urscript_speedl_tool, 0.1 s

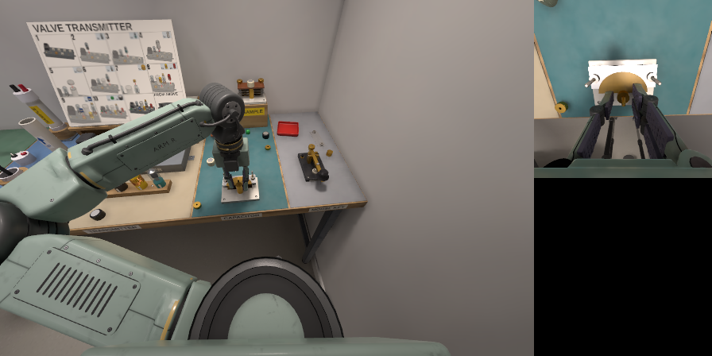R -88 423 340, 1 100 1, 100 -1 8, 30. Base. Camera 483, 0 76 64, 100 0 0

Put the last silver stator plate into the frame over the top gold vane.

speedl(in_tool([0.000, 0.005, -0.045, 0.00, 0.00, 0.00]), a=5)
rq_move(192)
set_base([0.000, 0.000, 0.00])
